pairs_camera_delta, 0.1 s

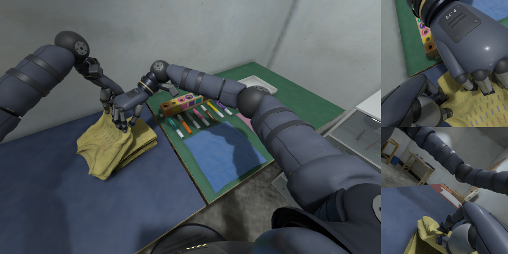R -217 2 495, -33 83 46, -64 16 -75, 2, tips 15 36 124, 22 53 126, 8 53 127, -13 49 122, -28 49 110. L -300 -63 553, -33 82 46, -64 17 -75, 2, tips 15 -36 125, 22 -54 127, 5 -54 126, -13 -47 122, -28 -49 109. Base. Camera 531, 0 -66 -76

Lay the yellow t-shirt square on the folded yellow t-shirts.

R: position x=+8 y=+1 z=+14 rotation rx=-0.2 ry=-0.3 rz=+0.3 grip=-2 thumb thumb_x=+5 thumb_y=+38 thumb_z=-20 index index_x=-3 index_y=-25 index_z=-12 middle middle_x=-3 middle_y=-13 middle_z=-7 ring ring_x=+1 ring_y=-2 ring_z=+0 little little_x=+0 little_y=+1 little_z=+0 | L: position x=+8 y=+2 z=+13 rotation rx=-0.5 ry=-0.3 rz=+0.2 grip=-2 thumb thumb_x=+6 thumb_y=-40 thumb_z=-21 index index_x=-4 index_y=+24 index_z=-11 middle middle_x=+0 middle_y=+12 middle_z=-6 ring ring_x=+0 ring_y=+1 ring_z=+0 little little_x=+0 little_y=-1 little_z=+0 | base forward=+0 left=+0 turn_left=+0.0
